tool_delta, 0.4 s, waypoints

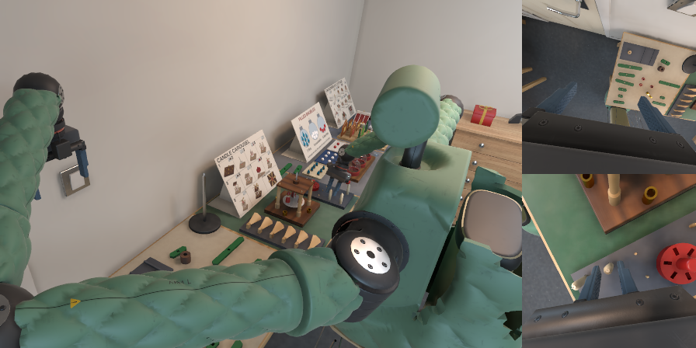R 413 991 1558, -27 93 -27, -70 0 71, 30. L -434 476 731, 0 100 0, 52 0 86, 110. Base. Camera 1051, 3 50 86, 100 -6 0

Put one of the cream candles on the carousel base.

R500500500500500500470 L500500500
